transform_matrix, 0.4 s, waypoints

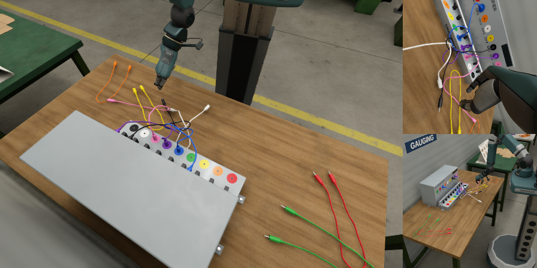R 458 -200 948, -4 -38 -92, 100 5 -7, 11, tips 15 28 124, 15 65 126, 6 44 74. Camera 929 135 1447, -51 -20 -83, -35 94 -1
matrix: -0.072 0.997 -0.042 0.458 0.924 0.050 -0.379 -0.200 -0.375 -0.066 -0.925 0.948; gripper: 0.011; thumb: 0.015 0.028 0.124; index: 0.015 0.065 0.126; middle: 0.006 0.044 0.074

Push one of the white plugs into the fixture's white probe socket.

matrix: 0.334 0.941 -0.048 0.437 0.933 -0.337 -0.123 -0.209 -0.132 -0.004 -0.991 0.881; index: 0.016 0.065 0.125
